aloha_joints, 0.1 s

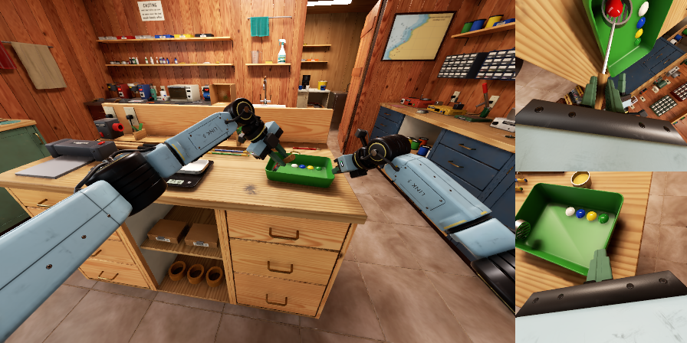R joints 65 27 -43 72 -128 66 5, 693 -193 65, 66 29 -69, 40 -92 -1, 0. L joints 84 13 -62 55 -87 72 82, 628 0 127, 21 -65 -73, 63 -48 61, 17. Torso joints 202. Camera 110 13 379, 86 12 -50, 14 -99 0
[1.458, 0.226, -1.077, 0.960, -1.522, 1.257, 1.430, 0.15, 1.126, 0.471, -0.758, 1.256, -2.239, 1.158, 0.096, 0.00, 0.202]

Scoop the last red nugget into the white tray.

[1.551, 0.123, -1.160, 0.876, -1.591, 1.323, 1.461, 0.00, 1.124, 0.467, -0.762, 1.245, -2.238, 1.160, 0.090, 0.00, 0.202]
